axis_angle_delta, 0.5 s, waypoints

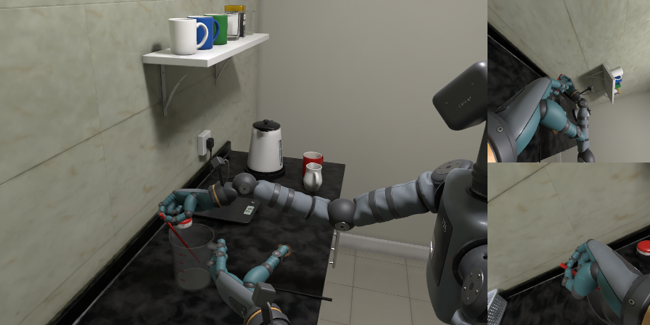R 718 -71 219, 43 77 -47, 87 -49 1, 0, tips 18 38 106, 19 53 108, 7 45 62, -10 43 56, -22 42 51. L 441 116 323, -2 -98 17, -99 5 16, 96, tips 15 12 123, 21 -106 124, 4 -106 125, -13 -107 122, -28 -104 102. Camera 283 708 752, 26 -88 -39, -96 -29 1

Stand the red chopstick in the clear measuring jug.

right position: -0.1 -0.2 -3.6; rotation: -0.96 -0.21 -0.20 0.1; gripper: 0.0; thumb: 0.3 1.6 -0.9; index: 0.4 -1.6 -1.3; middle: 0.0 0.0 0.0; ring: 0.0 -0.1 0.0; little: 0.0 0.0 0.0
left position: 0.0 -0.1 0.0
